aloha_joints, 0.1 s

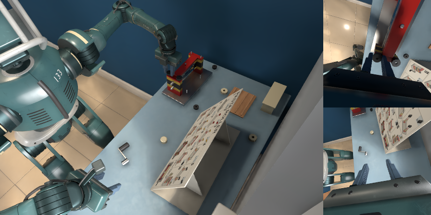R joints 102 45 -87 97 -56 75 -39, 458 -90 278, -7 57 -82, 100 5 -5, 50. L joints 103 108 -99 123 -91 96 107, 270 469 142, 0 0 -100, 100 2 0, 25. Torso joints 327. Base. Camera 764 -178 950, -40 45 -80, 81 59 -7
[1.799, 1.877, -1.722, 2.150, -1.595, 1.670, 1.864, 0.23, 1.778, 0.777, -1.514, 1.686, -0.979, 1.312, -0.689, 0.46, 0.327, 0.000, 0.000, 0.000]

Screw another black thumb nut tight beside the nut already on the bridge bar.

[1.768, 1.876, -1.689, 2.153, -1.588, 1.664, 1.438, 0.12, 1.781, 0.775, -1.512, 1.682, -0.976, 1.316, -0.688, 0.46, 0.324, 0.000, 0.000, 0.000]
